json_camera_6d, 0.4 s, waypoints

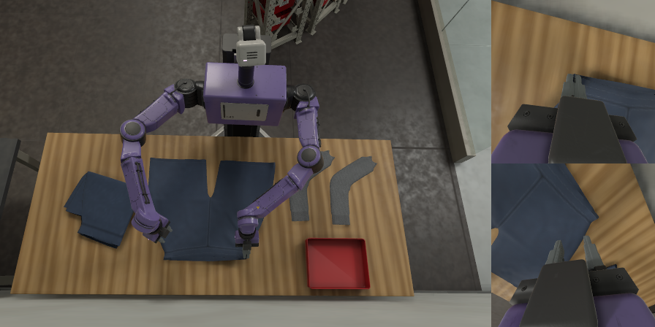R -326 287 1289, 9 44 89, -50 80 -35, 40. L 3 386 1359, -2 82 57, -100 0 -4, 3. Base. Camera 2274, 4 -33 -94
{"right": {"position": [-0.326, 0.287, 1.289], "rotation": [0.864, 0.411, -0.290, -0.495, 0.796, -0.348], "gripper": 0.040}, "left": {"position": [0.003, 0.386, 1.359], "rotation": [0.039, 0.574, -0.818, -0.999, 0.004, -0.045], "gripper": 0.003}, "base": [0.000, 0.000, 0.000]}

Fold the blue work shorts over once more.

{"right": {"position": [-0.290, 0.219, 1.299], "rotation": [0.730, 0.616, -0.297, -0.682, 0.688, -0.249], "gripper": 0.044}, "left": {"position": [0.003, 0.386, 1.359], "rotation": [0.039, 0.573, -0.819, -0.999, 0.004, -0.044], "gripper": 0.000}, "base": [0.000, 0.000, 0.000]}
